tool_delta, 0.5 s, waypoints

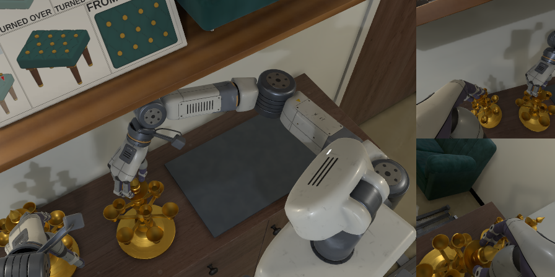R -178 1052 575, 0 100 1, -58 1 -82, 34, tips 15 22 125, 24 71 125, 7 71 126, -10 40 66, -22 39 60. L -268 829 335, 25 94 23, 68 0 -73, 96, tips 15 12 123, 21 -106 124, 4 -106 125, -13 -107 122, -28 -104 102. Base. Camera 1351, 1 83 56, 100 -1 0

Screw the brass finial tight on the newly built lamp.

R500501500499500408474t500515497i499490499m499490498r500500498l501500498 L499500500500500500500 B500500500
